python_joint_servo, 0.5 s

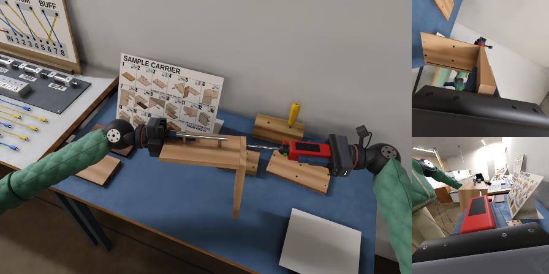R joints 37 50 -35 92 147 -81 99, 737 -275 286, -25 97 -1, 97 25 1, 42. L joints 25 40 -35 123 99 -32 58, 656 18 290, 26 -97 0, 20 5 98, 16. Torso joints 753. Base. Camera 181 -216 931, 60 24 -76, 37 -93 0
right.servo_j([0.650, 0.879, -0.613, 1.610, 2.572, -1.412, 1.723])
right.gripper.move(0.042)
left.servo_j([0.432, 0.690, -0.619, 2.148, 1.728, -0.561, 1.010])
left.gripper.move(0.016)
torso.move(0.753)
base.move(0.000, 0.000, 0.000)

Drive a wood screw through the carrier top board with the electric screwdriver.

right.servo_j([0.651, 0.871, -0.622, 1.630, 2.570, -1.398, 1.738])
right.gripper.move(0.032)
left.servo_j([0.434, 0.665, -0.624, 2.140, 1.729, -0.553, 0.994])
left.gripper.move(0.000)
